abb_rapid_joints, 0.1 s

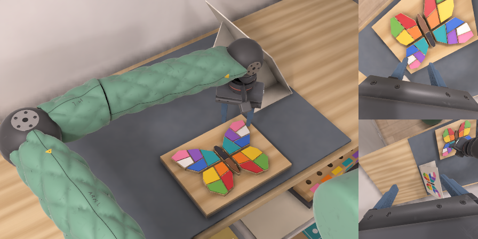R joints -19 131 33 106 129 -86 33, 666 -391 430, 0 0 -100, 0 100 0, 110. L joints 95 17 -93 108 -87 87 -128, 633 -141 113, 0 0 -100, 63 78 0, 52. Torso joints 559. Camera -71 392 1092, 59 -31 -75, -46 -89 0
T_ROB_R: MoveAbsJ [-18.6,131.3,32.6,105.6,129.1,-86.4,33.0], vmax, fine, tool0;
T_ROB_R: g_MoveTo 110.0;
T_ROB_L: MoveAbsJ [94.5,16.6,-92.7,108.1,-86.8,87.4,-127.8], vmax, fine, tool0;
T_ROB_L: g_MoveTo 52.0;
Set_torso [558.9];

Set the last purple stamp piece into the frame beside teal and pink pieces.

T_ROB_R: MoveAbsJ [-18.7,131.3,32.6,105.6,129.0,-86.3,33.0], vmax, fine, tool0;
T_ROB_L: MoveAbsJ [98.4,15.8,-89.8,108.5,-82.0,89.9,-126.5], vmax, fine, tool0;
T_ROB_L: g_MoveTo 57.1;
Set_torso [560.1];
